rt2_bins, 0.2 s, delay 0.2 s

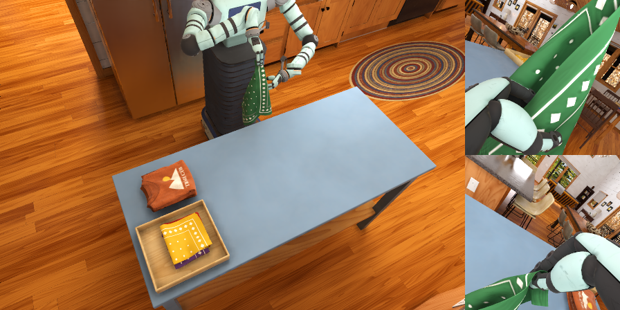R 482 -121 1181, 24 6 -97, 92 -32 21, 0, tips 13 36 105, 17 44 106, 4 39 105. L 441 -78 1008, -48 -86 -20, -87 49 0, 20, tips 13 -23 104, 18 -55 105, 3 -56 105. Base. Camera 1439 -755 2098, -50 27 -82, 44 90 3

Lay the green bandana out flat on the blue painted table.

0 128 128 128 128 128 128 255 128 128 128 128 128 128 128 128 128 128 129 123 128 128 128 191 128 128 128 128 128 128 128 128 128 128 128 128
